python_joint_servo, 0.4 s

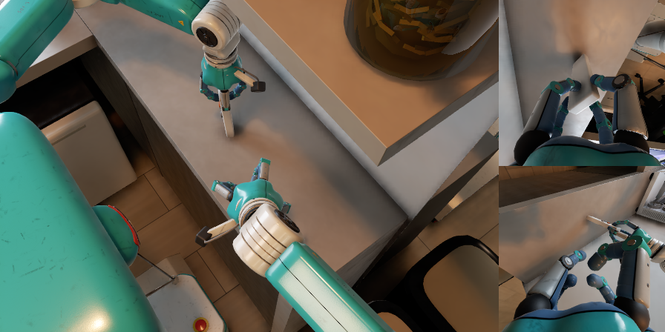R joints 87 61 -70 138 71 -52 69, 362 -46 227, 28 61 -74, 71 39 59, 6, tips 0 0 124, 19 0 91, 0 19 91, -19 0 91. L joints 80 51 -68 102 -91 91 -53, 465 184 142, 0 0 -100, -49 -87 0, 40, tips 0 25 122, 11 0 122, 0 -28 122, -14 0 123. Torso joints 374. Camera 177 -318 983, 25 36 -90, 81 -58 -1
right.servo_j([1.511, 1.060, -1.221, 2.411, 1.246, -0.906, 1.200])
right.gripper.move(0.006)
right.move_thumb(0.000, 0.000, 0.124)
right.move_index(0.019, 0.000, 0.091)
right.move_middle(0.000, 0.019, 0.091)
right.move_ring(-0.019, 0.000, 0.091)
left.servo_j([1.396, 0.899, -1.185, 1.777, -1.580, 1.590, -0.921])
left.gripper.move(0.040)
left.move_thumb(0.000, 0.025, 0.122)
left.move_index(0.011, 0.000, 0.122)
left.move_middle(0.000, -0.028, 0.122)
left.move_ring(-0.014, 0.000, 0.123)
torso.move(0.374)

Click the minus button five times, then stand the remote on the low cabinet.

right.servo_j([1.445, 1.031, -1.219, 2.412, 1.100, -0.900, 1.324])
right.move_middle(0.000, 0.019, 0.092)
left.servo_j([1.449, 0.838, -1.156, 1.651, -1.459, 1.660, -0.753])
left.gripper.move(0.024)
left.move_thumb(0.000, 0.002, 0.110)
left.move_index(-0.019, 0.000, 0.099)
left.move_middle(-0.001, 0.006, 0.104)
left.move_ring(0.019, 0.000, 0.097)
